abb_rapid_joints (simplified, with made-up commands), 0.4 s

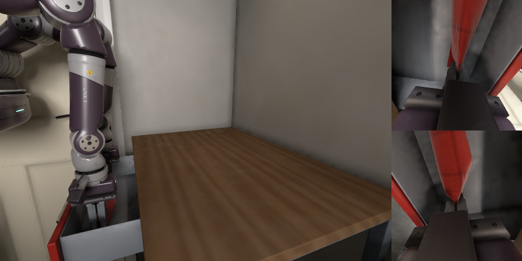R joints -19 58 23 106 0 -7 -74, 342 -94 797, -1 0 -100, 100 5 -1, 7. L joints -9 53 31 105 -1 -10 -77, 332 147 796, -1 0 -100, -100 -6 1, 8. Torso joints 796. Base. Camera 457 -558 1141, 29 93 -24, 95 -30 -1
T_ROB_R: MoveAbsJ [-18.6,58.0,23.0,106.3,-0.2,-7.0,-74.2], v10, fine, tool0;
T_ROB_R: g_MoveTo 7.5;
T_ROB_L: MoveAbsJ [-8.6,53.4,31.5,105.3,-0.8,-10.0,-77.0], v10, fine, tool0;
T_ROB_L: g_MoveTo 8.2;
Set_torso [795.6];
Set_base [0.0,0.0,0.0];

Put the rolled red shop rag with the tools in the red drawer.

T_ROB_R: MoveAbsJ [-18.4,59.3,23.1,105.1,-0.5,-7.2,-74.0], v20, fine, tool0;
T_ROB_R: g_MoveTo 41.7;
T_ROB_L: MoveAbsJ [-8.7,54.7,31.8,104.3,-0.2,-11.1,-77.5], v20, fine, tool0;
T_ROB_L: g_MoveTo 46.3;
